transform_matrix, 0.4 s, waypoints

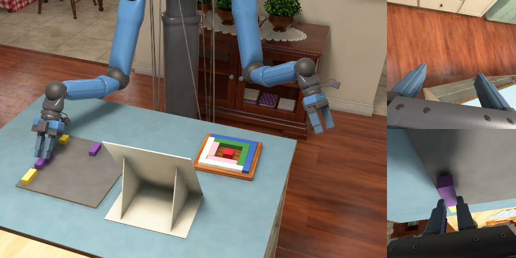R 525 -589 48, 57 -29 -77, 45 89 0, 22. L 599 402 106, 60 22 -77, 62 -74 27, 94. Base. Camera 1862 -331 1031, -81 16 -56, 18 98 2
right matrix: -0.685 0.452 0.571 0.525 0.350 0.892 -0.286 -0.589 -0.639 0.003 -0.770 0.048; gripper: 0.022
left matrix: 0.504 0.619 0.602 0.599 0.640 -0.736 0.221 0.402 0.580 0.274 -0.767 0.106; gripper: 0.094
base: 0.000 0.000 0.000

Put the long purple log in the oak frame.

right matrix: -0.715 0.371 0.593 0.523 0.279 0.929 -0.244 -0.548 -0.641 -0.009 -0.767 0.098; gripper: 0.017
left matrix: 0.510 0.613 0.603 0.599 0.636 -0.741 0.215 0.402 0.579 0.273 -0.768 0.106
base: 0.000 -0.001 0.000
